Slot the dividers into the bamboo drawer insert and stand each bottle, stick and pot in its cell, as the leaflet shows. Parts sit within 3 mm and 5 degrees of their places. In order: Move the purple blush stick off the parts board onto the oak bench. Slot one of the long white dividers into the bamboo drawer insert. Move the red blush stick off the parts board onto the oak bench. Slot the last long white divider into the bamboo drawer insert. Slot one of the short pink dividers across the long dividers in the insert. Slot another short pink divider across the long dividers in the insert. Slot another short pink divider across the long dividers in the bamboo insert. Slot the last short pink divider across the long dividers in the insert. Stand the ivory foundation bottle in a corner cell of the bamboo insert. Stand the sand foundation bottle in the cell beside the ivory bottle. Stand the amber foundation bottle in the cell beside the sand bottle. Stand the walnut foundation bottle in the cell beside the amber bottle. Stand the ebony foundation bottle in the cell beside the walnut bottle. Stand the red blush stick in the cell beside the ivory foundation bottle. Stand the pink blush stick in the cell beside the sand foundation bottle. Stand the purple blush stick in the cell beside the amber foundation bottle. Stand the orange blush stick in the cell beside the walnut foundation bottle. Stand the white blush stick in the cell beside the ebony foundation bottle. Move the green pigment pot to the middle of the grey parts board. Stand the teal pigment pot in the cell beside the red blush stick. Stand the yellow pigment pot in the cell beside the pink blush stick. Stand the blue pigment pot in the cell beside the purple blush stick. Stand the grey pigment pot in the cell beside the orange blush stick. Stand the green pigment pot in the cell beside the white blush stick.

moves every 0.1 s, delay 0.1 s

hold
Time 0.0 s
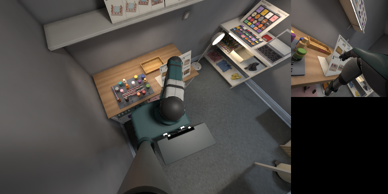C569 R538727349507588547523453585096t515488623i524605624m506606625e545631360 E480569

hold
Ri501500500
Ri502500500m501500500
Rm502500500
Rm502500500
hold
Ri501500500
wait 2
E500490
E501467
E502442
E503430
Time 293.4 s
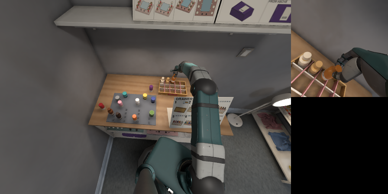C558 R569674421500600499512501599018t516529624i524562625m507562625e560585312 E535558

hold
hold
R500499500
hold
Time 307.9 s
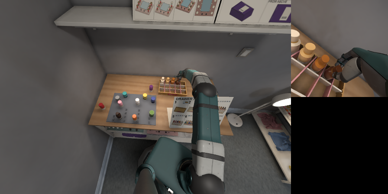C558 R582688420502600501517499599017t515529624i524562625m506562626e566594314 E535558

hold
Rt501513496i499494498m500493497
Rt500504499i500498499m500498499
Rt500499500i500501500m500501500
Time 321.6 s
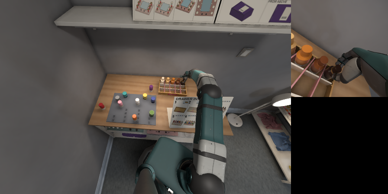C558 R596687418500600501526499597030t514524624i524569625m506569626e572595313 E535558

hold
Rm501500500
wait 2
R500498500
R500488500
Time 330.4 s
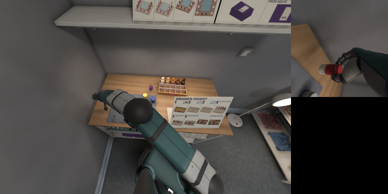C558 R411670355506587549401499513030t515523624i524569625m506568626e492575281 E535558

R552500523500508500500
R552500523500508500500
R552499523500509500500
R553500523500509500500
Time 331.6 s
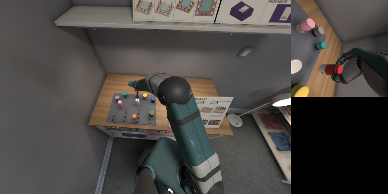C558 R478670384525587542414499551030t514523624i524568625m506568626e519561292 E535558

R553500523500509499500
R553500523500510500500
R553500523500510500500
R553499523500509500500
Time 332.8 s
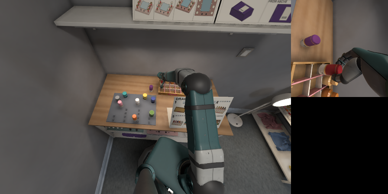C558 R539678410539588529440500580030t514523624i524568625m506568626e544571306 E535558

R500509499
R500503500
hold
R500500499500500500500
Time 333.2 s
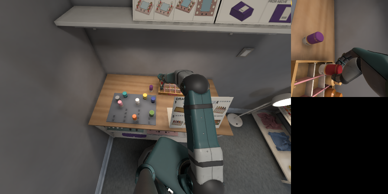C558 R540681410539587529439500580030t514523624i524568625m506568626e545575308 E535558

hold
hold
R500508500501500500500
R499517500502500500500
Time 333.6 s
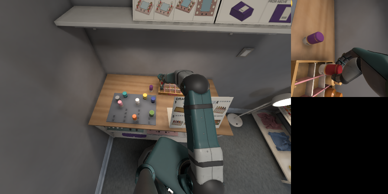C558 R540682410539587530439500580030t514523624i524568625m506568626e545575308 E535558

R499522500
R500521500
R500516499t501514497m500492497
R500510499
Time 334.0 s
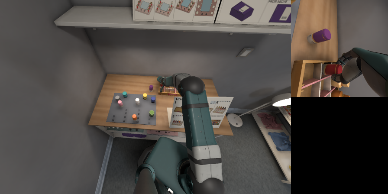C558 R540691410539587531439499580030t514523624i524568625m506568626e544580311 E535558

R500504500
hold
R500500500
hold
Rt501510498i500496499m500494498
Rt500504500i500499500m500498500
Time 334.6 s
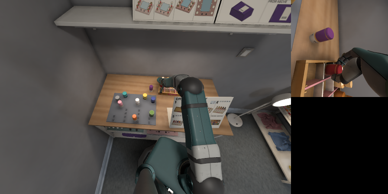C558 R540693410539587531439499580030t515523624i524568625m507568626e544582312 E535558

Rt500499500i500501500m500501500
Rt500497500i500503500m500503500
Rt500495500i500505500m500505500
Rt500493499i500508500m500510499
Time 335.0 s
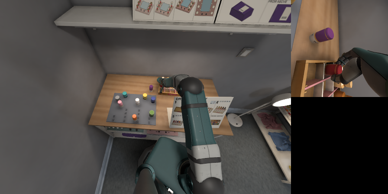C558 R540693410539587531439499580035t515520625i524571625m507570626e544582312 E535558

Rt500496500i500505500m500507499
Ri500503500
Rt501501500
Rm500499500
R500498500
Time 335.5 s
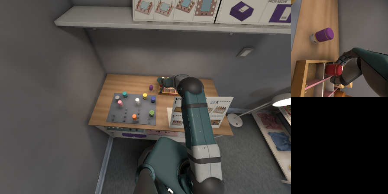C558 R540693410539587531439499580046t515516624i524577625m507578625e544582312 E535558

R498488499
R494478496500499500500
R482473490500497500500
R469474482499495500500
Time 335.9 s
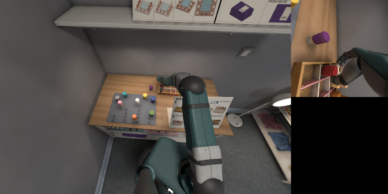C558 R537687409538587532438499579045t515516624i524577625m507577625e544578310 E535558

R460482477499494501500
R455492475499493501500
R453496474499492501500
R452496474499492501500
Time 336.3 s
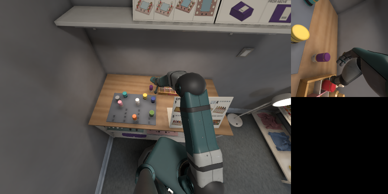C558 R520680399534587534431499572045t515516624i524577625m507577625e537569304 E535558

R452497474499492501500
R452497474499491500500
R452497474499491500500
R452496473499491501500
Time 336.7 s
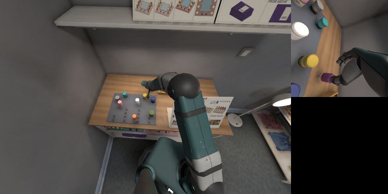C558 R499679388529588538422499563045t515516624i524577625m507577625e529564299 E535558

R452496473499492501500
R452496474498491501500
R452496474498491500500
R452497473499491500500
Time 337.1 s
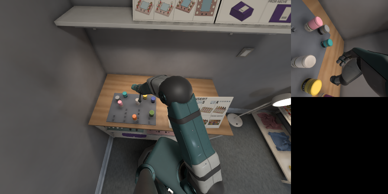C558 R479677377524589539415500552045t515516624i524577625m507577625e520562293 E535558

R451497472499491501500
R452497473499491501500
R452496473499491501500
R452497474499492501500
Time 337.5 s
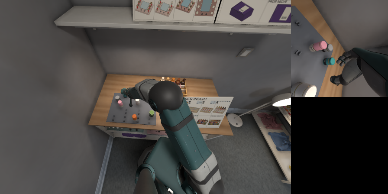C558 R458676365518589541408500540045t515516624i524577625m507577625e512561288 E535558

R454501475499492500500
R460507477499493500500
R474513485499496500500
R490516493500498500500
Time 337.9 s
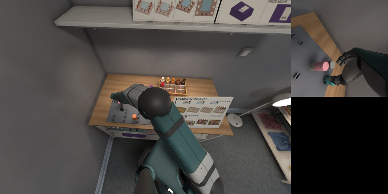C558 R440677355513590542404500530045t515516624i524577625m507577625e504564284 E535558

R498512498
R499506499
hold
hold
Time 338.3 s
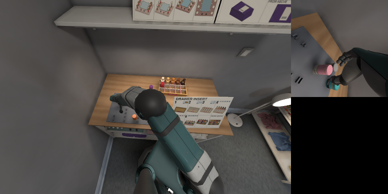C558 R439682355513590542404500529045t515516624i524577625m507577625e501567285 E535558

hold
R501506499
R500513499
R500518500
R500520500
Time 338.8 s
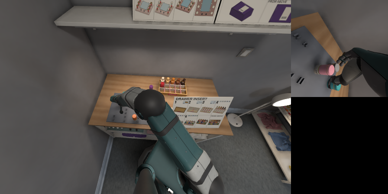C558 R439684354513590542404500529045t515516624i524577625m507577625e500569285 E535558

R501517499
R500513499
R500507500
R500502500
